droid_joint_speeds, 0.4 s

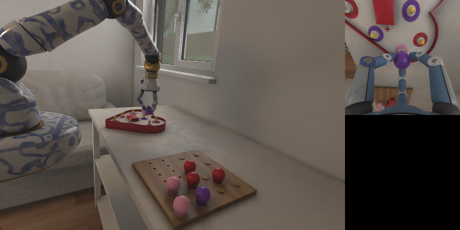R joints -11 49 33 81 -28 59 66, 526 285 118, -1 0 -100, 96 -28 -1, 34, tips 0 -25 146, 22 12 146, -21 12 146. Torso joints 535. Camera 287 -603 352, 36 89 -27, 93 -36 8

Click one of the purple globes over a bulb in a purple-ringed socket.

[-0.46, 0.34, -0.03, -0.65, -0.04, 0.27, 0.18, 0.87, 0.000, 0.000, 0.000, 0.000, 0.000, 0.000, 0.000, 0.000, 0.000, 0.002]
